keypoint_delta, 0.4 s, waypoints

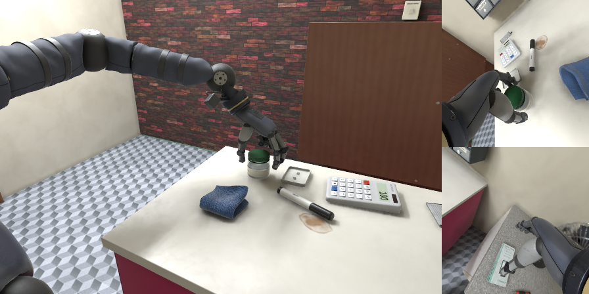R -77 137 50, 0 100 0, 86 0 -51, 96, tips 15 -12 123, 21 106 124, 4 106 125, -13 107 122, -28 104 102. L 88 342 673, 0 100 0, -93 0 37, 72, tips 15 -3 124, 24 -90 126, 6 -91 125, -10 -41 66, -21 -39 59. Camera 376, -1 41 91, 100 2 0

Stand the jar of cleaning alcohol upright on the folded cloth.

R500500500 L500500500508500497492500503t500495500i500504500m500505500r500500500l500500500
